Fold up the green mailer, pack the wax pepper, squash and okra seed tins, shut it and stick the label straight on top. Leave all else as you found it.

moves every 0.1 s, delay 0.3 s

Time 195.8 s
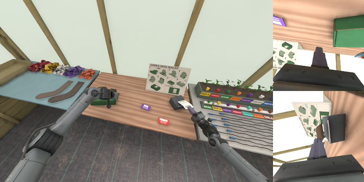C547 R607668362474511596503599490000e619618231 L456657386522577560406500534000e403606279

B502540487
B503547485
R498501500 B503553483
B504558481
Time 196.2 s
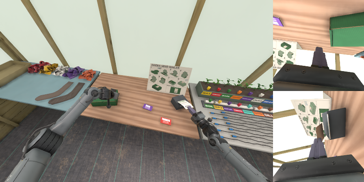C547 R607668362474511596503599490000e620618231 L456657386522577560406500534000e403606279

B504562480
B504565479
B504567478
B505567478
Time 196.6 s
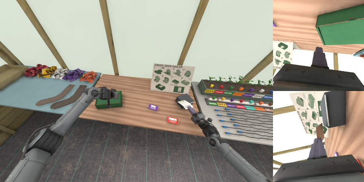C547 R607668362474510596503599490000e623618231 L456657386521577560406500534000e406606278

B505566478
B504564479
B504560480
B504556482
